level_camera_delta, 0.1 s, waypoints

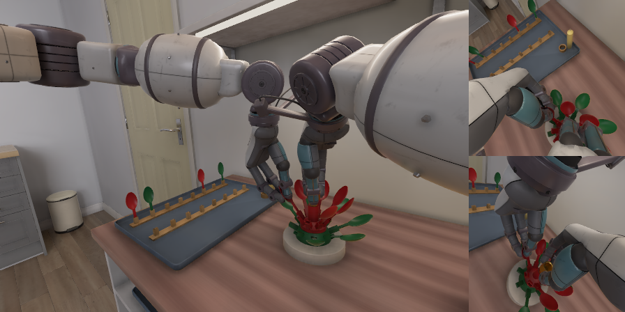R 155 193 453, 0 100 0, 35 0 94, 17, tips 21 38 153, 34 76 154, 8 76 154. L 101 210 497, 41 86 -30, 57 -50 -66, 0, tips 22 -52 152, 34 -66 154, 9 -63 154. Base. Camera 323, -2 23 97, 100 7 0

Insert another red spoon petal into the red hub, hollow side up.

R498500501500500500485t505517495i499492498m500494497 L504505497500500500500t502479491i496512495m499511494 B500500501
